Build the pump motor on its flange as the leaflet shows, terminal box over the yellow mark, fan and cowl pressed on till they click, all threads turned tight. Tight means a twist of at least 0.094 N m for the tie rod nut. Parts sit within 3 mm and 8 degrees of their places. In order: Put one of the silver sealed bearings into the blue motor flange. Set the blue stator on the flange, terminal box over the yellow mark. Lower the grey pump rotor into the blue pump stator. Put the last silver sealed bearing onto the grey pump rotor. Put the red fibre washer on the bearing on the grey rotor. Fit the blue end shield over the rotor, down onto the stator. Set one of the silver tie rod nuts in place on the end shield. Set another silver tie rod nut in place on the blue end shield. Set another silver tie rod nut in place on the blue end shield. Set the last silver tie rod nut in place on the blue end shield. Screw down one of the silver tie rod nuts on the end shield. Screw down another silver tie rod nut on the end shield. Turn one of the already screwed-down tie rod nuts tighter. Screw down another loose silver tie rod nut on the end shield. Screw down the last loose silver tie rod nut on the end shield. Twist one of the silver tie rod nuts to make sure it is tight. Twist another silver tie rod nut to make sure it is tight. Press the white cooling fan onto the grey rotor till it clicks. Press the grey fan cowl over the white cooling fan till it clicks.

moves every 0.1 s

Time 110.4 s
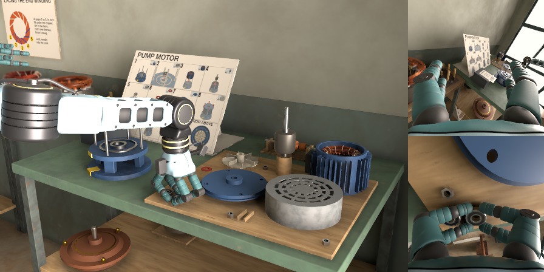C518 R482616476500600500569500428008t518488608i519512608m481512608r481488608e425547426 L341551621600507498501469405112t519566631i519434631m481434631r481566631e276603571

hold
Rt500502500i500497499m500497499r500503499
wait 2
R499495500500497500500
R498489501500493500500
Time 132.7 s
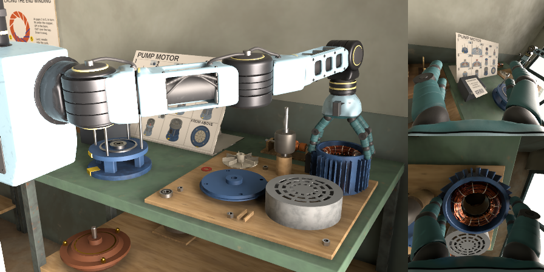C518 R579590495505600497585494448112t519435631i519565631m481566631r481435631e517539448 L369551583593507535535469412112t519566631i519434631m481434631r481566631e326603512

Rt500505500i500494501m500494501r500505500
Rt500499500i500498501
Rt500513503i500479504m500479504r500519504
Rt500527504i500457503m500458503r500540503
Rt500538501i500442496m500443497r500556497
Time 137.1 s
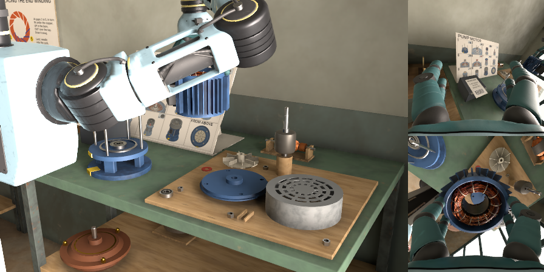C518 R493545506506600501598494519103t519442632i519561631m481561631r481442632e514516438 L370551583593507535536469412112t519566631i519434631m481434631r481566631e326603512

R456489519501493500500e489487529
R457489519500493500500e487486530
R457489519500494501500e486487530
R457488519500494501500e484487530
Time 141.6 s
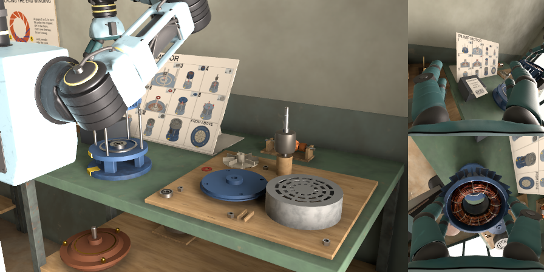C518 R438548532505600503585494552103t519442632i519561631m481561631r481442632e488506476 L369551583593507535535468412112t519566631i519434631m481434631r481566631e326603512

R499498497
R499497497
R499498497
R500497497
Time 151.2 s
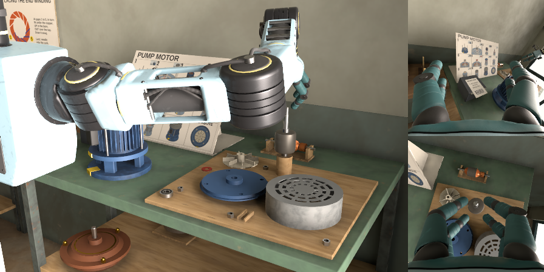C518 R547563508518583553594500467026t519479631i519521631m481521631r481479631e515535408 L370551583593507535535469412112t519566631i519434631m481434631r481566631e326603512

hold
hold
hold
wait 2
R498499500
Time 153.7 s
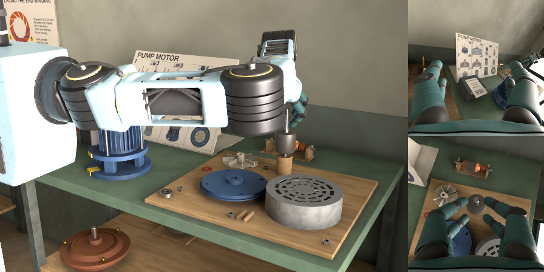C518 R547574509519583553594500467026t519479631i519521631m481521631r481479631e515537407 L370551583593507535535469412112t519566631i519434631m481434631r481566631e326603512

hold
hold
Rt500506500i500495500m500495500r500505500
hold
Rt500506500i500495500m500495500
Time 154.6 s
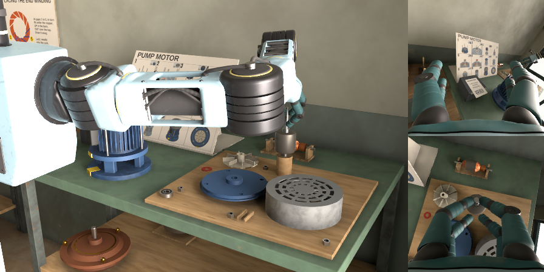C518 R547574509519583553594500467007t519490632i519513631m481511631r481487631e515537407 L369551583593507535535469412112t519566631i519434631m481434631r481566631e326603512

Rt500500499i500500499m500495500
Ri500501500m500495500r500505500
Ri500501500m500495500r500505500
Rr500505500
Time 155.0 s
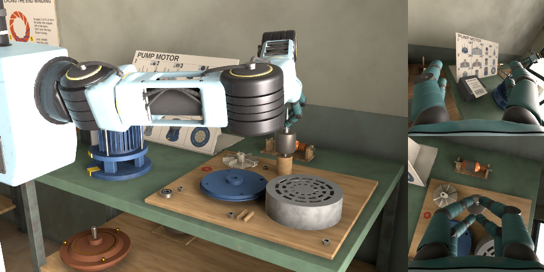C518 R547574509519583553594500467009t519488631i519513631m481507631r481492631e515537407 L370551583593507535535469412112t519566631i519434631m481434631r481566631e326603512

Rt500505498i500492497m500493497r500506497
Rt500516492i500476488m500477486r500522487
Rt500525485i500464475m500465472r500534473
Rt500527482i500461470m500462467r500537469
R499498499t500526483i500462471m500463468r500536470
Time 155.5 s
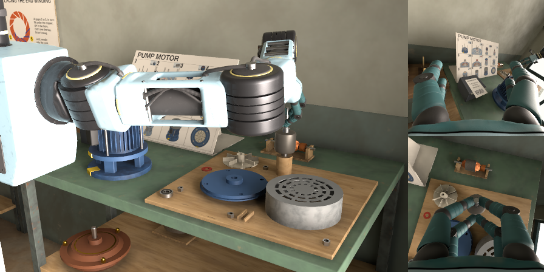C518 R547574509519583552594500467003t519491630i519510630m481504630r481495630e515537407 L370551583593507535535469412112t519566631i519434631m481434631r481566631e326603512

Rt500526484
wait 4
R499497499
hold
hold
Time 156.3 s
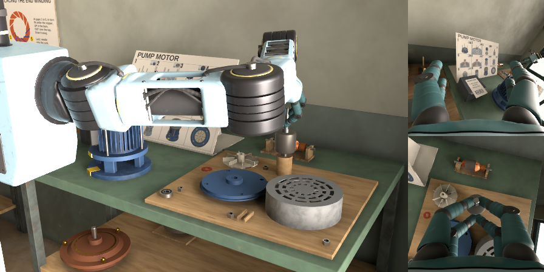C518 R547574509519583552594500467003t518491630i519510630m481504630r481495630e515537407 L370551583593507535535469412112t519566631i519434631m481434631r481566631e326603512

R498493499
R498488499
R498481499
R498474499
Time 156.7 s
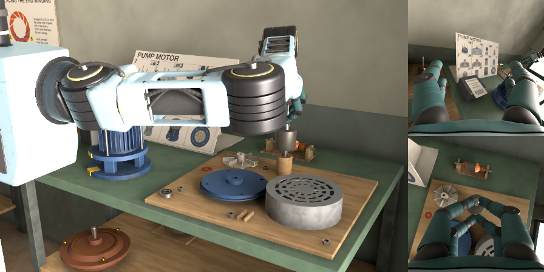C518 R547571509518583552594500467003t518491630i519510630m481504630r481495630e515537407 L370551583593507535535469412112t519566631i519434631m481434631r481566631e326603512

R498465498
R497462498501499499500
R492466500501493499500
R484474502501486500500
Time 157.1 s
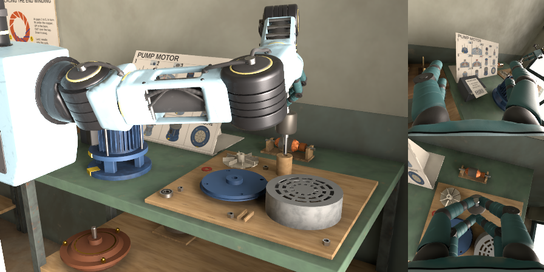C518 R546560509517583553596500471003t518491630i519510630m481504630r481495630e515535408 L370551583593507535535469412112t519566631i519434631m481434631r481566631e326603512

R470478505501481500500
R458477508501479500500
R447473510500479500500
R442471511500480500500
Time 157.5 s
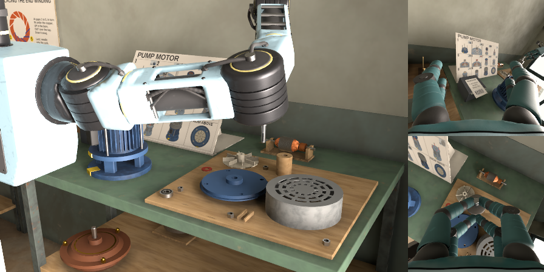C518 R532553512503583556600500495003t518491630i519510630m481504630r481495630e516534410 L370551583593507535535469412112t519566631i519434631m481434631r481566631e326603512

R439470512500480500500e502487514
R439470512501481500500e501483515
R439470511501482500500
R438470511501483501500
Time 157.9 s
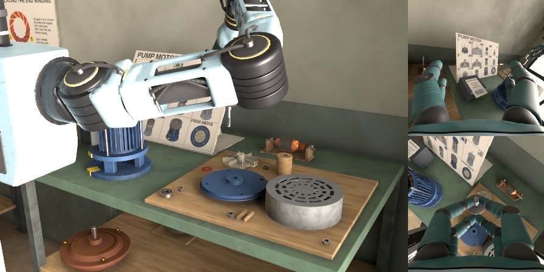C518 R511544516491583555599499517003t518491630i519510630m481504630r481495630e516529415 L370551583593507535535469412112t519566631i519434631m481434631r481566631e326603512

R437472511500483501500
R437473512500483501500
R437475512501482501500
R437476512501482501500
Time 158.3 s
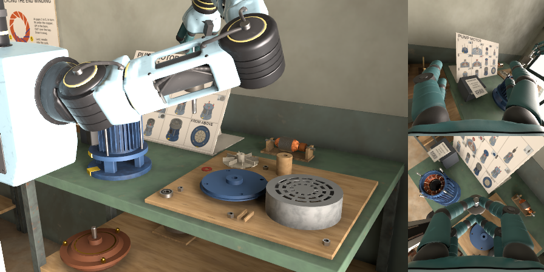C518 R490535521480583552593500537003t518491630i519510630m481504630r481495630e516522424 L370551583593507535535469412112t519566631i519434631m481434631r481566631e326603512

R438479511501483501500e495480529
R440481510501483501500e493480530
R443484510501484501500e492482529
R446487509501484501500e492485530
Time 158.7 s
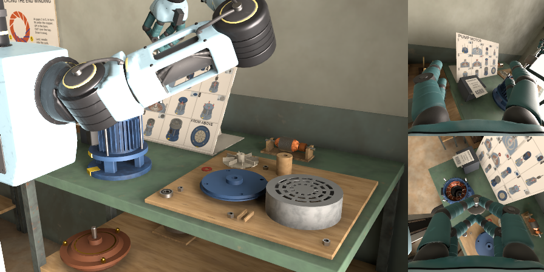C518 R469530525470583547584499554003t518491630i519510630m481504630r481495630e514516434 L369551583593507535535468412112t519566631i519434631m481434631r481566631e326603512

R450490509501485501500e491487529
R453492508501485501500e491489528
R458494507501486501500e491492527
R462495506500486501500t501525485i499462470e491494526
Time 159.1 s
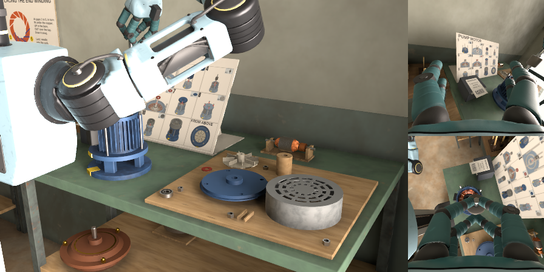C518 R454528528463583541574499567003t518491630i519510630m481504630r481495630e511511444 L369551583593507535535468412112t519566631i519434631m481434631r481566631e327603512

R466497505500486501500e491496524
R469498504501486501500e492498522
R477502503501490501500e495501516
R484505501501494501500e497502510
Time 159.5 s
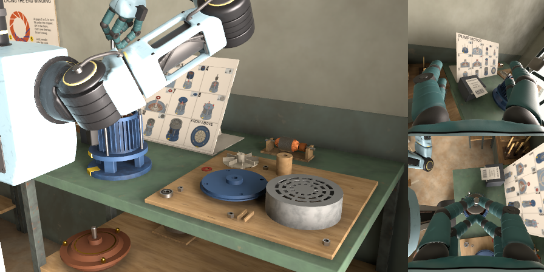C518 R442529530457583534562500578003t519491630i519510630m481504630r481495630e508510452 L369551583593507535535468412112t519566631i519434631m481434631r481566631e327603512

R492504499e499502504
Re500501501
R500498497
hold
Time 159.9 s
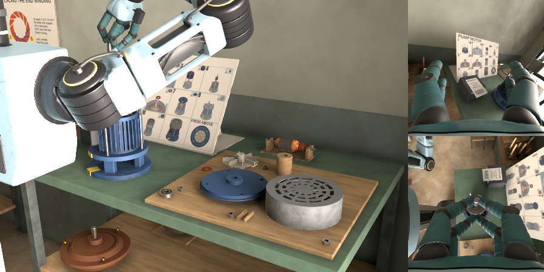C518 R441530530456583534561500579003t519491630i519510630m481504630r481495630e507510453 L369551583593507535535468412112t519566631i519434631m481434631r481566631e326603512

hold
hold
hold
R501498497
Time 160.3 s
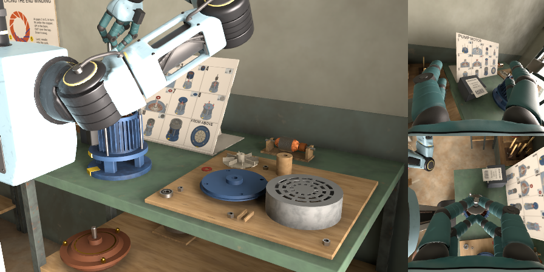C518 R441530530456583534561500579003t519491630i519510630m481504630r481495630e508510453 L369551583593507535535468412112t519566631i519434631m481434631r481566631e326603512

R502498497
hold
hold
hold
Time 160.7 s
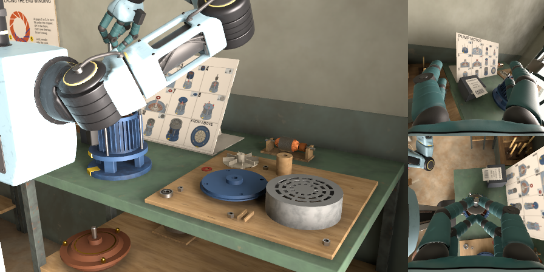C518 R441531530456583534561500579003t519491630i519510630m481504630r481495630e508511453 L369551583593507535535468412112t519566631i519434631m481434631r481566631e326603512

R501507498
R502518499
R502533499
R502541498
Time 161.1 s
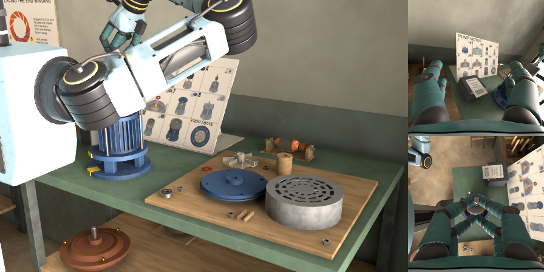C518 R442537530456583534561500579003t519491630i519510630m481504630r481495630e509513453 L369551583593507535535468412112t519566631i519434631m481434631r481566631e326603512

R501543497e508516496
R500539497e507514496
R500531497e505511497
R500523497e504509499
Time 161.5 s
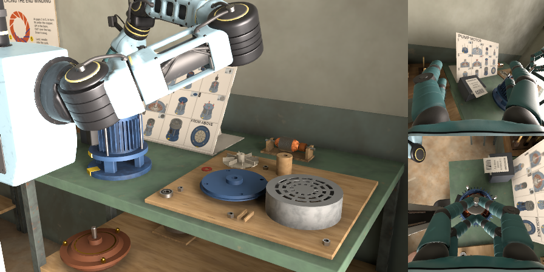C518 R442552530456583534561500579003t519491630i519510630m481504630r481495630e512519451 L369551583593507535535468412112t519566631i519434631m481434631r481566631e326603512

R501513498e502505499
R501504498501500501500
hold
hold
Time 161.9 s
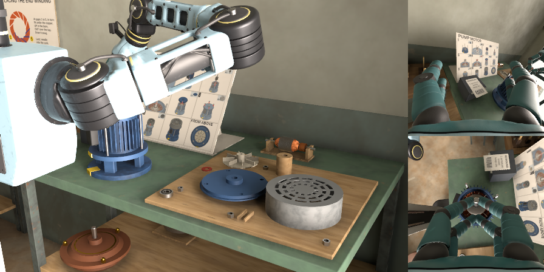C518 R442556530456583534561500579003t519491630i519510630m481504630r481495630e512520451 L369551583593507535535468412112t519566631i519434631m481434631r481566631e326603512

hold
R500497498
R500499498
R500502498
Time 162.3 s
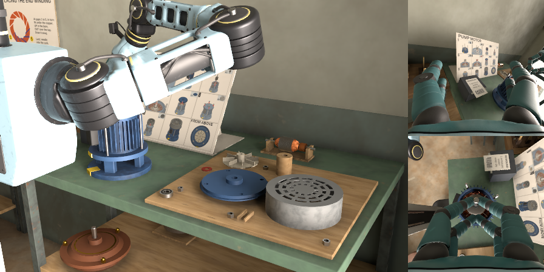C518 R442556530456583534561500579003t519491630i519510630m481504630r481495630e512520451 L369551583593507535535468412112t519566631i519434631m481434631r481566631e326603512

R500504498
R500504499
R500503499
R501503498
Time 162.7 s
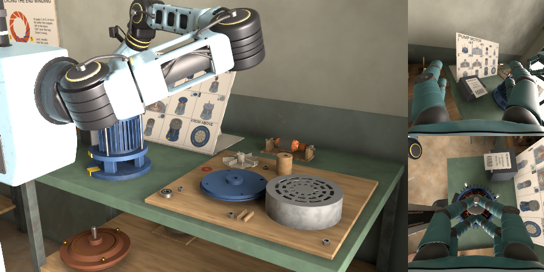C518 R442558530456583534561500579003t519491630i519510630m481504630r481495630e513521451 L369551583593507535535468412112t519566631i519434631m481434631r481566631e326603512

R501503498
R501503498
R500502498
hold
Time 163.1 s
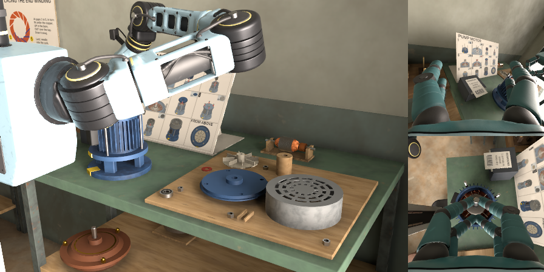C518 R442560530456583535561500579003t519491630i519510630m481504630r481495630e513522451 L369551583593507535535469412112t519566631i519434631m481434631r481566631e326603512

R500497498
hold
hold
hold
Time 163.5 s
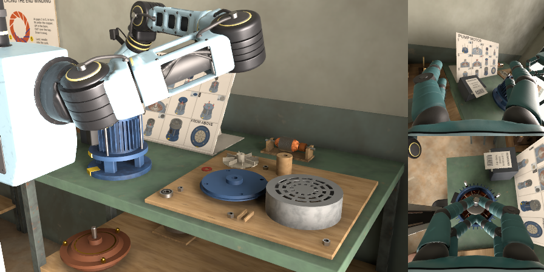C518 R442560530456583534561500579003t519491630i519510630m481504630r481495630e513522451 L369551583593507535535468412112t519566631i519434631m481434631r481566631e326603512

hold
Ri500461469
R500496498
R500492498
R500488498500500500500
R500485498
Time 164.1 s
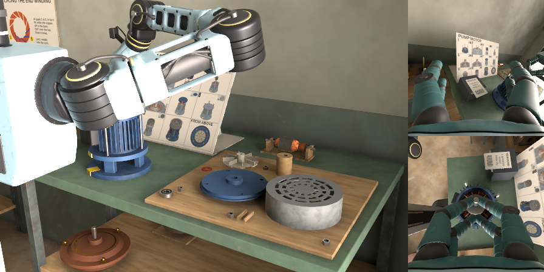C518 R442558530456583534561500579003t519491630i519510630m481504630r481495630e513521451 L369551583593507535535468412112t519566631i519434631m481434631r481566631e326603512

R500487498
R500491498
hold
hold
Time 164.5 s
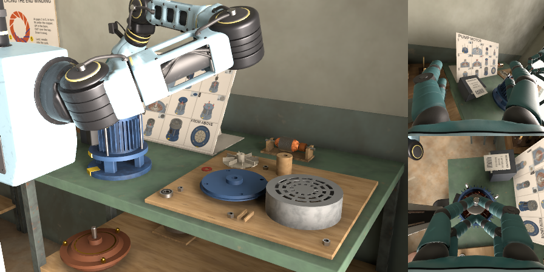C518 R442556530456583534561500579003t519491630i519510630m481504630r481495630e512520452 L369551583593507535535468412112t519566631i519434631m481434631r481566631e326603512

hold
R501498498
R501500498
R501502498
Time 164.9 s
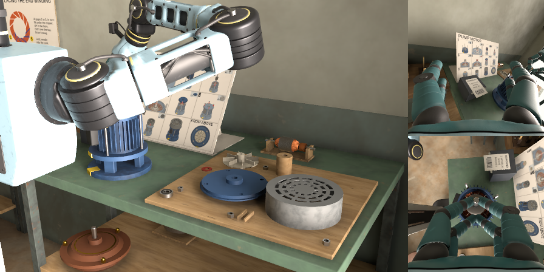C518 R442556530456583534561500579003t519491630i519510630m481504630r481495630e512520451 L369551583593507535535468412112t519566631i519434631m481434631r481566631e326603512

R501504498
R500504498
R500504498
R500503498
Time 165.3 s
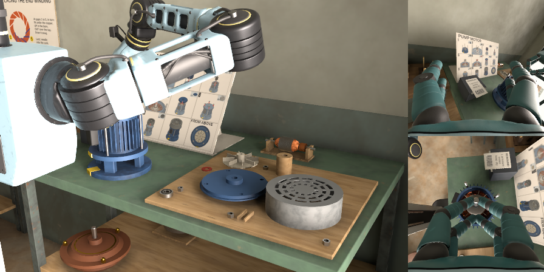C518 R442558530456583534561500579003t519491630i519510630m481504630r481495630e513521451 L369551583593507535535468412112t519566631i519434631m481434631r481566631e326603512

R500503498
R500503498
R501502498
R500497498
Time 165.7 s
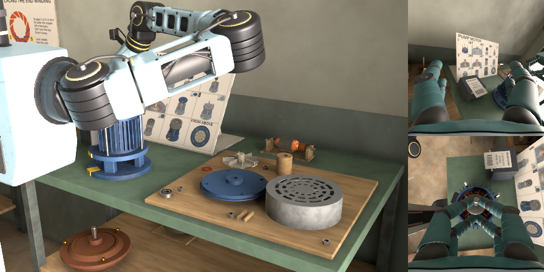C518 R442560530456583534561500579003t519491630i519510630m481504630r481495630e513522451 L369551583593507535535469412112t519566631i519434631m481434631r481566631e326603512

hold
Rt499524486i501461469
hold
hold
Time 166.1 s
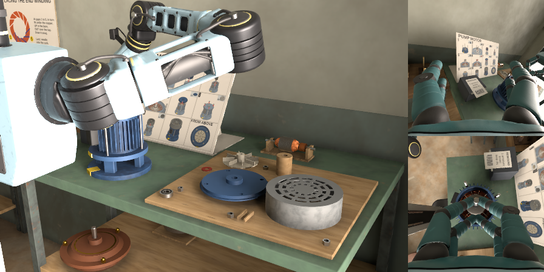C518 R442560530456583534561500579003t518491630i519510630m481504630r481495630e513522452 L369551583593507535535468412112t519566631i519434631m481434631r481566631e326603512

hold
R501490498
R501484498
R501483498
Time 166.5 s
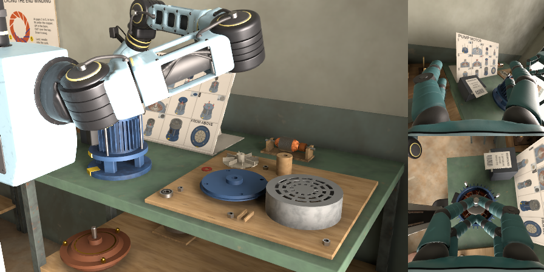C518 R442558530456583534561500579003t518491630i519510630m481504630r481495630e513521452 L369551583593507535535468412112t519566631i519434631m481434631r481566631e326603512

hold
hold
hold
hold
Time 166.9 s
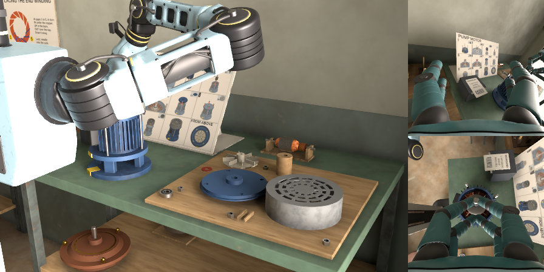C518 R442556530456583534561500579003t518491630i519510630m481504630r481495630e513521451 L369551583593507535535468412112t519566631i519434631m481434631r481566631e326603512

R500498498
R499500497
R499502497
R499504497
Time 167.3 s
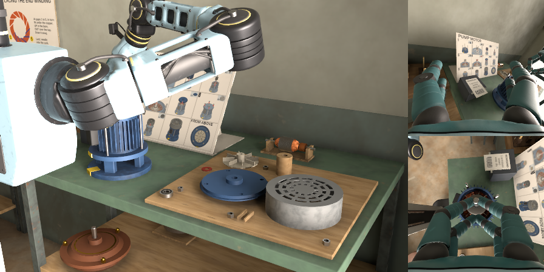C518 R442556530456583534561500579003t518491630i519510630m481504630r481495630e513521451 L369551583593507535535468412112t519566631i519434631m481434631r481566631e326603512

R500504497
R500504498
R501503498
R500503498
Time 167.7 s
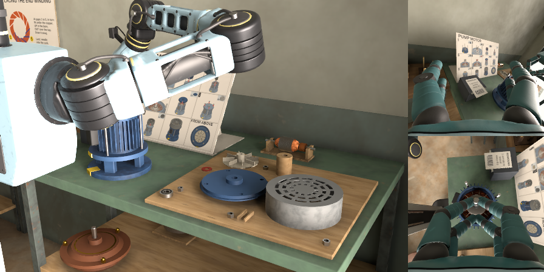C518 R442559530456583534561500579003t518491630i519510630m481504630r481495630e513522452 L369551583593507535535468412112t519566631i519434631m481434631r481566631e326603512

R500503498
R500502498
hold
hold
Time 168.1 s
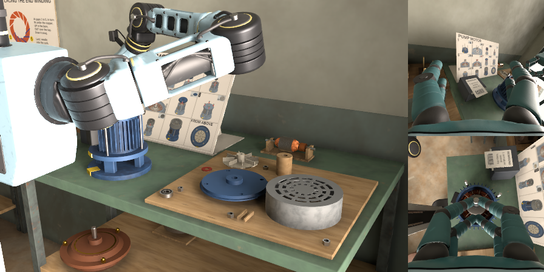C518 R442561530456583534561500579003t518491630i519510630m481504630r481495630e513523452 L369551583593507535535468412112t519566631i519434631m481434631r481566631e326603512

hold
R500506498
R500514498
R501521498
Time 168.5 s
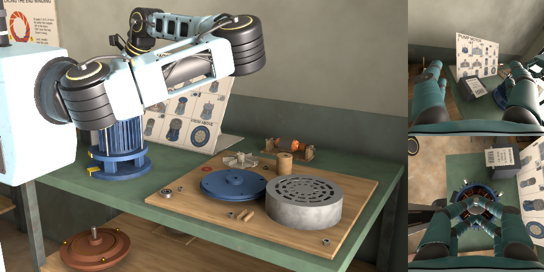C518 R442564530456583534561500579003t518491630i519510630m481504630r481495630e513524452 L369551583593507535535468412112t519566631i519434631m481434631r481566631e326603512

R501522498
R501520498
R500515498e501504500
R500507497
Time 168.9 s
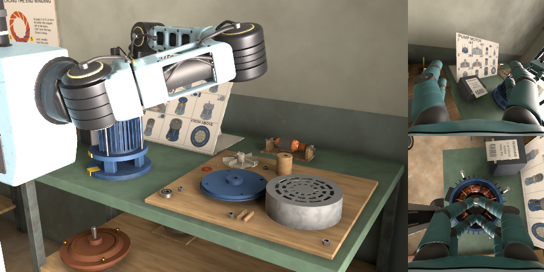C518 R442571530456583534561500579003t518491630i519510630m481504630r481495630e514527452 L369551583593507535535468412112t519566631i519434631m481434631r481566631e326603512

Rt502524486i499461468
R500500498
hold
R500500499
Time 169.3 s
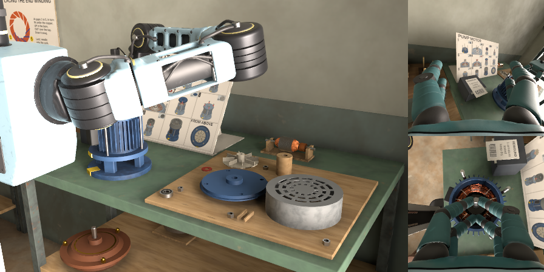C518 R442572530456583534561500579003t519491630i519510630m481504630r481495630e514526452 L369551583593507535535468412112t519566631i519434631m481434631r481566631e327603512

R499502498t500519490i499468478m500470478r500529479
R499501498t500507497i500488494m500489494r500511494
R500500499t500499500i500501500m500501500r500499500
R500499499t500497500i500503500m500503500r500497500
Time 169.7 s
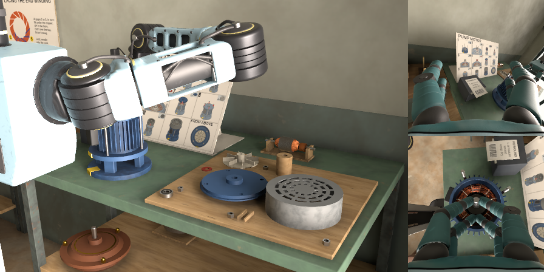C518 R442572530456583534561500579007t519490630i519512630m481506631r481493630e514526451 L369551583593507535535469412112t519566631i519434631m481434631r481566631e327603512

Rt500495500i500504500m500505500r500495500
Rt500488500i500510500m500513500r500488500
Rt500491501i500510501m500513501r500489501
R500499499t500495501i500505501r500491501
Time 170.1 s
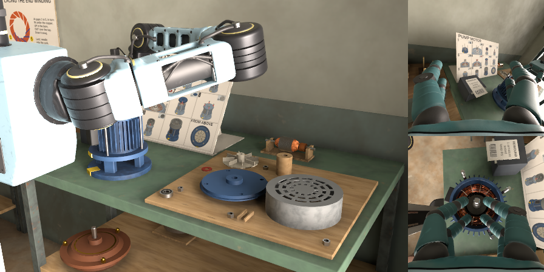C518 R442572530456583534561500579026t519479630i519521631m481518631r481482631e514526452 L369551583593507535535468412112t519566631i519434631m481434631r481566631e326603512

Ri500501500m500505500
hold
hold
hold
R500496498 L500496499
